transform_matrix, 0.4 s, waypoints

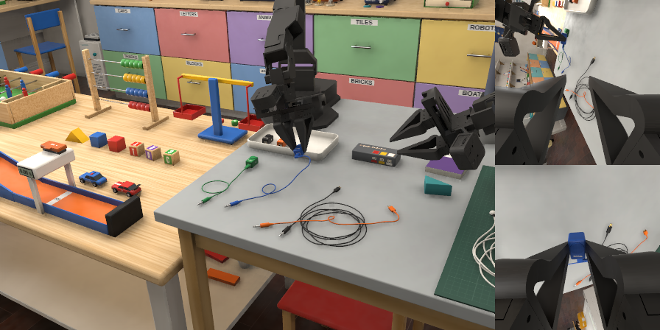R 374 -315 831, 18 30 -94, -6 95 30, 17. L 382 -106 880, 11 -86 -49, -27 45 -85, 28. Camera 1213 101 1275, -75 -49 -45, -52 85 -6
right matrix: -0.982 -0.059 0.179 0.374 -0.002 0.954 0.301 -0.315 -0.188 0.295 -0.937 0.831; gripper: 0.017
left matrix: -0.956 -0.274 0.106 0.382 -0.225 0.453 -0.863 -0.106 0.188 -0.848 -0.495 0.880; gripper: 0.028

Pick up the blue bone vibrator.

right matrix: -0.964 -0.251 0.082 0.370 -0.185 0.864 0.468 -0.262 -0.188 0.437 -0.880 0.836; gripper: 0.007
left matrix: -0.956 -0.274 0.106 0.383 -0.226 0.452 -0.863 -0.106 0.188 -0.849 -0.494 0.879; gripper: 0.027
